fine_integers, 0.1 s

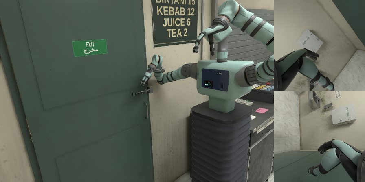R 329 -402 1308, 25 -40 -88, 87 49 2, 56, tips 13 5 104, 18 73 105, 3 74 105. L 462 198 1556, 22 0 -97, -96 15 -22, 81, tips 13 10 103, 18 -89 104, 3 -89 105. Camera 1117 656 1621, -54 -80 -27, -81 58 -8
32875,-40205,130815,13648,23152,-3165,5615,1255,485,10424,1772,7349,10548,347,7372,10524,46248,19825,155619,-19315,22428,-2138,8060,1274,1030,10332,1781,-8900,10427,342,-8950,10525

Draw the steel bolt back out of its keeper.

31765,-43831,127144,15089,22671,-4648,5591,1316,498,10467,1770,7307,10584,349,7326,10536,47892,23852,153259,-18976,22443,-2308,8060,1274,1030,10332,1781,-8901,10427,342,-8950,10525
